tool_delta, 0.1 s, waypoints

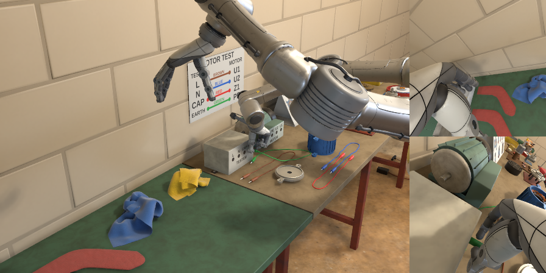R 191 775 1563, -15 99 1, 62 9 78, 6, tips 17 35 121, 19 67 123, 7 48 71, -11 45 63. L -51 321 965, 0 100 0, 100 0 -7, 104, tips 9 10 133, 25 -112 135, 6 -113 135, -11 -113 131. Camera 833, -1 41 91, 100 2 0

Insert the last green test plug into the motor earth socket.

R481498471500501500501t499499501i499501500m499499508r500498507 L500500500
